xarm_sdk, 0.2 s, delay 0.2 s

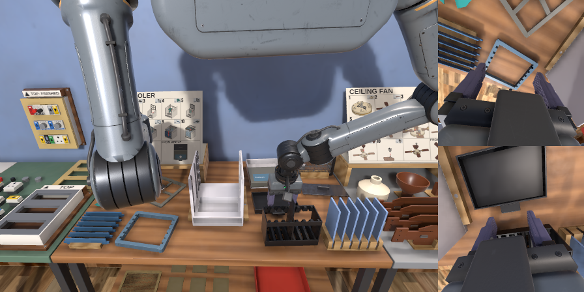R 194 -157 63, 17 -2 -98, -15 -99 0, 60. L 284 286 151, 0 0 -100, 0 -100 0, 94. Base. Camera -417 140 608, 89 -14 -44, -17 -99 -3
right.set_servo_cartesian([194.0, -157.0, 63.4, -179.9, -10.0, -8.6])
right.set_gripper_position(543)
left.set_servo_cartesian([283.6, 286.1, 151.3, 180.0, 0.0, 0.0])
left.set_gripper_position(850)
base.move(0.0, 0.0, 0.0)

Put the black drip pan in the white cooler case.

right.set_servo_cartesian([199.8, -158.1, 18.4, -179.9, -10.0, -8.6])
left.set_servo_cartesian([283.8, 286.2, 151.3, 180.0, 0.0, 0.0])
base.move(-0.2, -0.2, 0.0)
